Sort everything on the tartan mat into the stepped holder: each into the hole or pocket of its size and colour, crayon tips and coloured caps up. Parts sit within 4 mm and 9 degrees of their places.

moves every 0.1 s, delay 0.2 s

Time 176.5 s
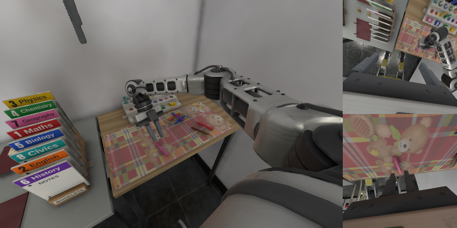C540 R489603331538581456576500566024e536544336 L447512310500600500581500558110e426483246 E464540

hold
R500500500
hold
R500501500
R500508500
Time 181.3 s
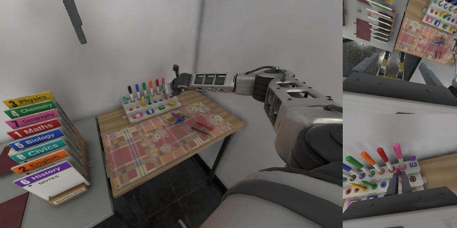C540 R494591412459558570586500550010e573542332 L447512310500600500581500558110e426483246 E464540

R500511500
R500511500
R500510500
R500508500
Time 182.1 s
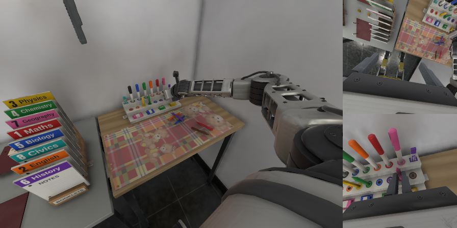C540 R494598412459558570586500550010e572545332 L447512310500600500581500558110e426483246 E464540

hold
hold
hold
R502497496499501500500
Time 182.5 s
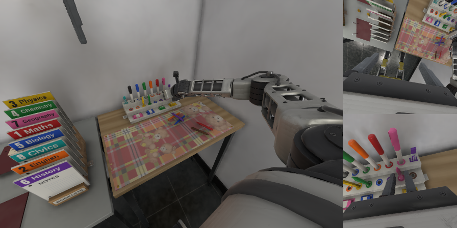C540 R494598412459558570586500550024e572545332 L447512310500600500581500558110e426483246 E464540

R507492489498502501500
R512488482495505506500
R516490477489510513500
R518493474484514518500
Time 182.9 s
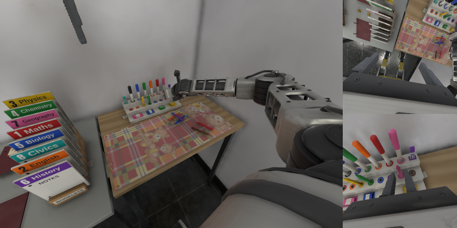C540 R497595407459560569588505547024e577543330 L447512310500600500581500558110e426483246 E464540

R519495472481517520500
R520497472479520521500
R520498473479521521500
R520500474479521520500
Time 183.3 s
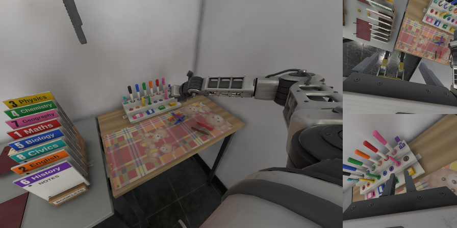C540 R505592395458566563590541517024e588540324 L447512310500600500581500558110e426483246 E464540

R519501475478521519500
R518502475478522519500
R519503475478523518500
R519503475478524517500
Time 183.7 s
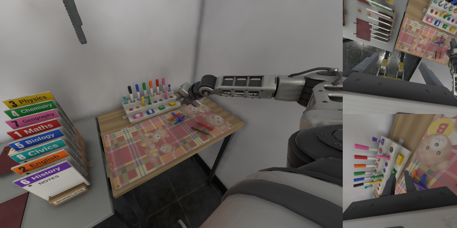C540 R514593384457572554572564472024e597537317 L447512310500600500581500558110e426483246 E464540

R518503476478524516500
R518505476478524515500
R518505476478525515500
R518506476478526514500
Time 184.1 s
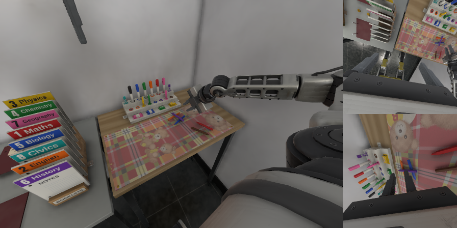C540 R522594373456578545537561430024e604532310 L447512310500600500581500558110e426483246 E464540

R518507476478526513500e513494484
R518508477478526512500
R517508478478527511500
R516509479479526510500
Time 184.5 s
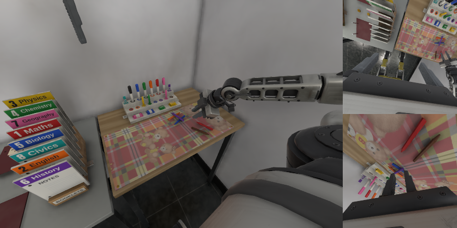C540 R530597363456582536493537407024e609529302 L447512310500600500581500558110e426483246 E464540

R515510481481523508500
R512511484485518506500
R509511487489514504500
R507510491493509502500
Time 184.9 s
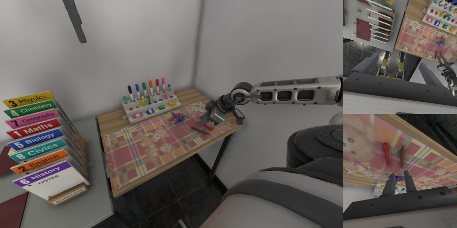C540 R537601355456586527458507410024e612526297 L447511310500600500581500558110e426483246 E464540

R504509496497504501500
R501507498
hold
hold
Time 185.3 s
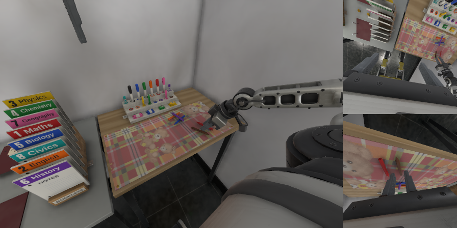C540 R539605352457586525450500413024e612525297 L447511310500600500581500558110e426483246 E464540

hold
R500508501500502500500
R500515501500503500500
R500517500500502500500
R500514500500501500500
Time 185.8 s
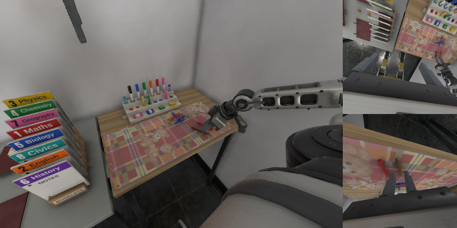C540 R539608352457586526448500414024e612526298 L447511310500600500581500558110e426483246 E464540

R500508500
R500502500
hold
hold
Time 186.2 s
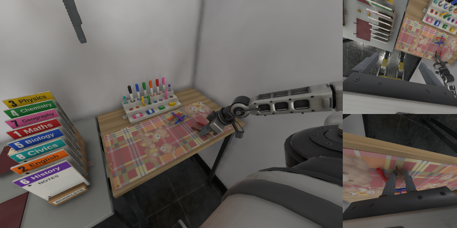C540 R539612352457586526447500415024e611527300 L447511310500600500581500558110e426483246 E464540

R500500500500500500485
hold
hold
hold
R499495502501499500497
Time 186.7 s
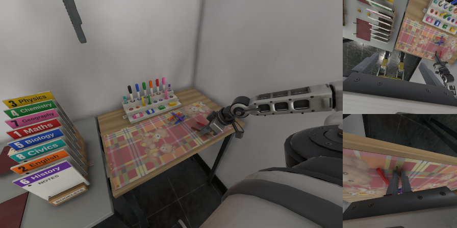C540 R539612352457586526447500415010e611527300 L447511310500600500581500558110e426483246 E464540

R498487504502497499506
R495481509506492498500
R492479514512486496500
R490480519517480493500
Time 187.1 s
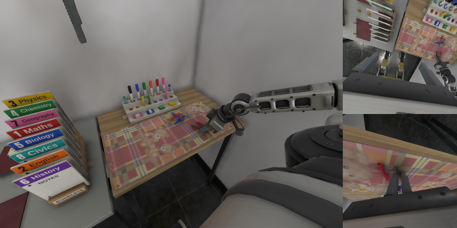C540 R537607354457586528453505412010e611526299 L447511310500600500581500558110e426483246 E464540

R488483522519476492500
R487485524521475491500
R486486524522476490500
R486487525522476488500
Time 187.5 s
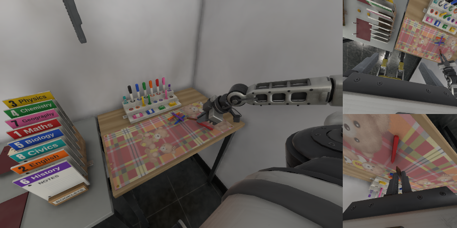C540 R532599365456581538491539408010e610528302 L447511310500600500581500558110e426483246 E464540

R486488526522476487500
R485489526522476487500
R485489526522477487500
R485490526522478486500
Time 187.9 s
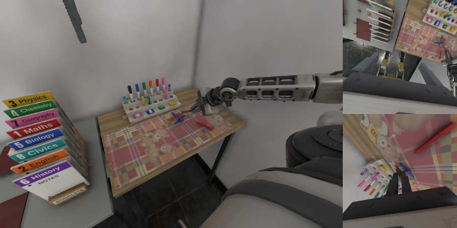C540 R526594374455576547527562426010e606531307 L447511310500600500581500558110e426483246 E464540

R485491527522478484500
R485492527522479483500
R485492527522480483500
R485492527522480483500e485504516
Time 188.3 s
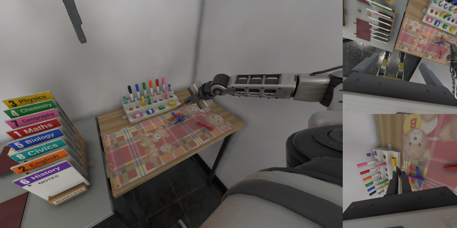C540 R518590388455569557566569469010e601535314 L447511310500600500581500558110e426483246 E464540

R485493527522480482500
R485494527522481481500
R485496526521482480500
R485496526522483479500
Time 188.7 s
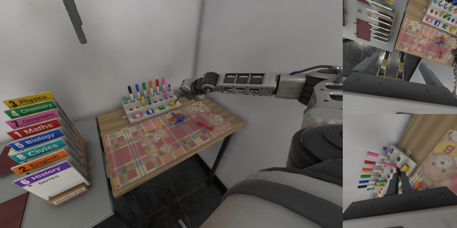C540 R512587398455562565584554507010e594537320 L447512310500600500581500558110e426483246 E464540

R485497527522484479500
R486499526520485480500
R487501523517488482500
R489503519513492487500
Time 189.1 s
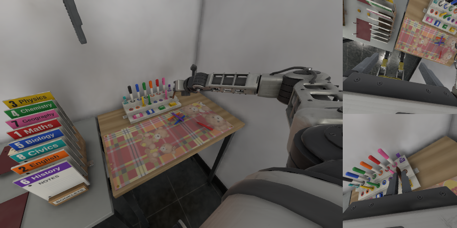C540 R505586411456553573589513544010e585540326 L447512310500600500581500558110e426483246 E464540

R492507515507495493500
R495508509503498497500
R498507504
R500504500
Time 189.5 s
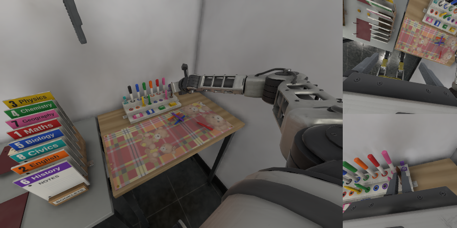C540 R502589416456550575586500550010e579542329 L447512310500600500581500558110e426483246 E464540

hold
R500500500
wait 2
R500501500
R500502501
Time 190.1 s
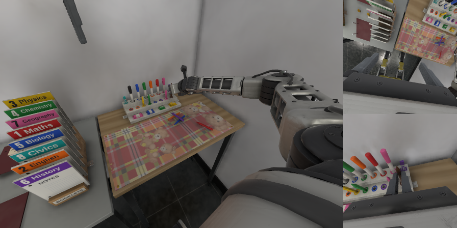C540 R502590417457550575587500550010e578543329 L447512310500600500581500558110e426483246 E464540

R500503501
R500505500
R501508500
R501510500
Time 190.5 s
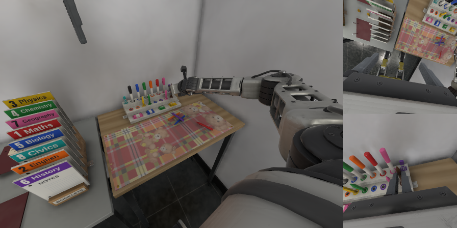C540 R502591417457550575587500550010e578544329 L447512310500600500581500558110e426483246 E464540

R500510500
R499511500
R499510500
R500508500
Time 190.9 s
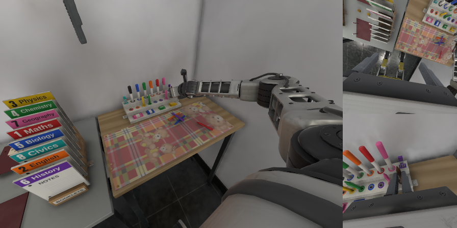C540 R502596417457550575587500550010e577546329 L447512310500600500581500558110e426483246 E464540

hold
hold
hold
R500500500500500500514
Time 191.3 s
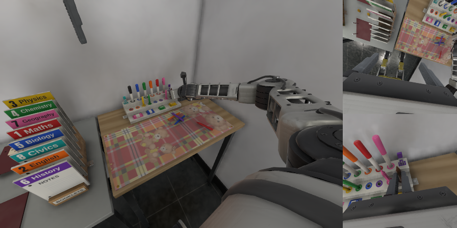C540 R502598417457550575587500550010e576547329 L447512310500600500581500558110e426483246 E464540

hold
hold
hold
R503498496499500500500
R507493489498501501500
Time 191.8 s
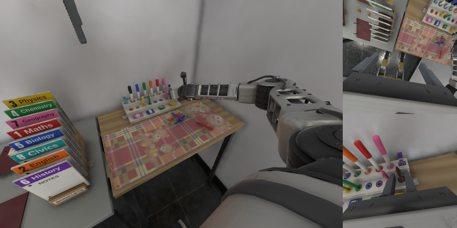C540 R502598417456550575587500550024e576547329 L447512310500600500581500558110e426483246 E464540

R511490483493505503500
R514491479485511507500
R516493477480516510500
R517496476477520511500
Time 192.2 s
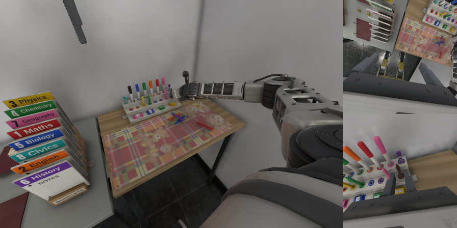C540 R506594410460556572590511542024e583543327 L447512310500600500581500558110e426483246 E464540

R516498477476522511500
R516499478476524511500
R516500479477526510500
R515500479478527508500
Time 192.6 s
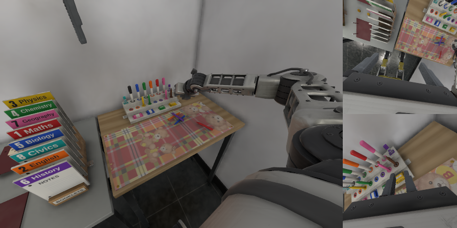C540 R513593401470572563594532509024e587540325 L447512310500600500581500558110e426483246 E464540

R515501480479528506500
R515502481480529505500
R515503481482530504500e498495502
R516503480483531503500
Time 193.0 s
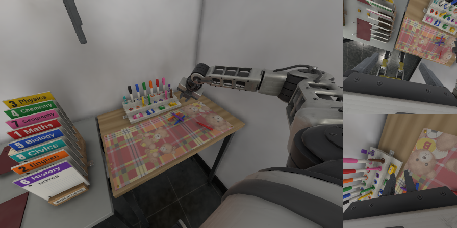C540 R520593392483587546583538459024e587539325 L447512310500600500581500558110e426483246 E464540

R516503481484532501500
R515504481485532499500
R514504482486533497500
R514504482487533496500
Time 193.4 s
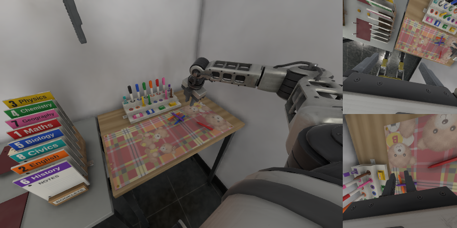C540 R527595383498596527551524418024e586537326 L447512310500600500581500558110e426483246 E464540

R514505482489533495500
R514506481490534493500
R514507482491534491500
R514508483492533489500
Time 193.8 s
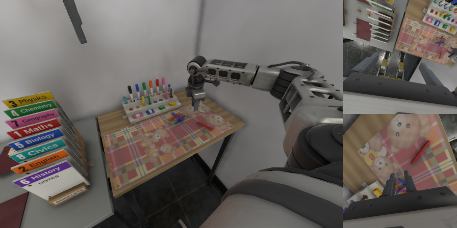C540 R534597374514599503499503400024e582538328 L447512310500600500581500558110e426483246 E464540

R513508484493531488500
R512508485495527488500
R510509488496522490500
R507510490497517492500
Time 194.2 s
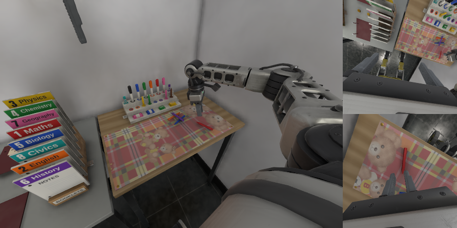C540 R539600368526595485458497409024e578541329 L447512310500600500581500558110e426483246 E464540

R505510493499510495500
R503509496500504498500
R502507498500501499500
hold
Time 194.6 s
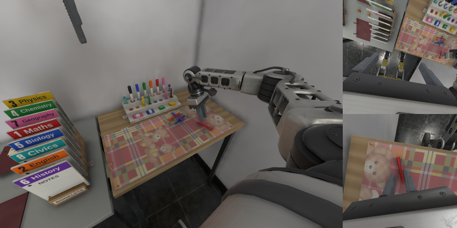C540 R542604364532592476439500421024e577542330 L447512310500600500581500558110e426483246 E464540

hold
hold
R500508501
R499515500
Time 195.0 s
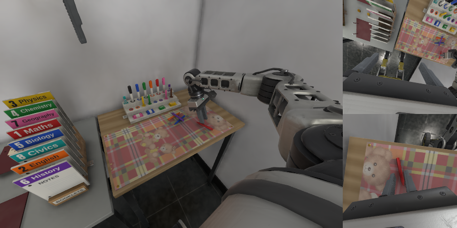C540 R542605364532591475439500421024e577543330 L447512310500600500581500558110e426483246 E464540

R500517500
R500514500
R500508500
hold
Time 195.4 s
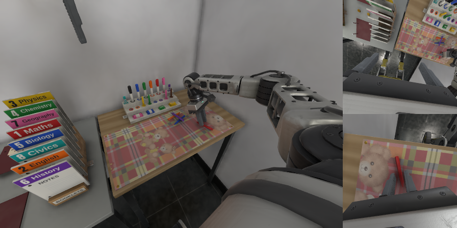C540 R542611364532591475439500421024e576545330 L447512310500600500581500558110e426483246 E464540

hold
hold
R500499500500500500485
hold
R500500500
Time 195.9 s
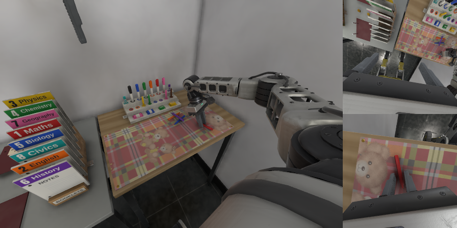C540 R542612364532591475439500421024e576545330 L447512310500600500581500558110e426483246 E464540

R500500500500500500497e500495501
R498495500500500501500e500495501
R494486501501500502500
R485480503504500506500
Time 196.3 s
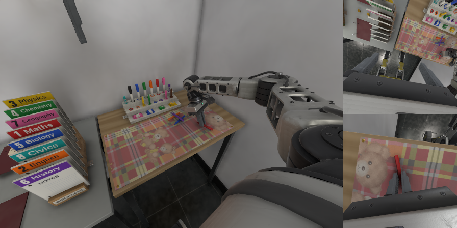C540 R542612364532591475439500421010e576544330 L447512310500600500581500558110e426483246 E464540

R472477507507499513500
R460477509510499518500
R453478510512499522500
R449481511514498523500
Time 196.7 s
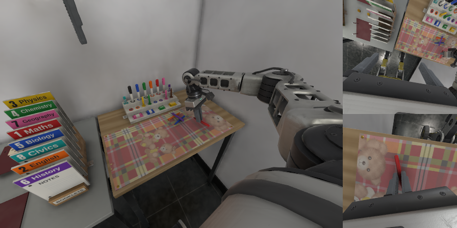C540 R533603366519597483440498420010e578541330 L447512310500600500581500558110e426483246 E464540

R447483512514498523500
R445485512514498523500
R445486512515498523500
R445488512515498523500
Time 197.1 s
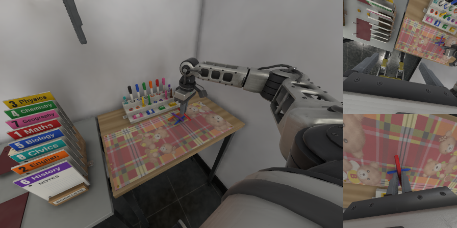C540 R510595371485599503443494418010e578541329 L447512310500600500581500558110e425483246 E464540

R445489512515499523500
R444491512515499522500
R444492513515499522500e486511504
R444493514516499522500e483514504
